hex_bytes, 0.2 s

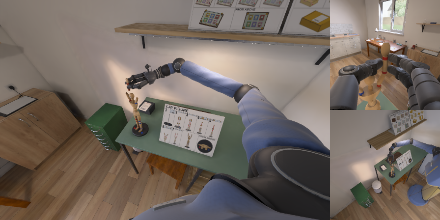R -222 367 606, -88 16 -45, -45 3 89, 8, tips 0 -15 176, 15 14 178, -15 16 178. Base. Head -22 44. Camera 780, 0 69 72, 100 0 0

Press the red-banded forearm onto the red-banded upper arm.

81D7FB8D58148007FAFFF800800800800800800800800800800800800800800
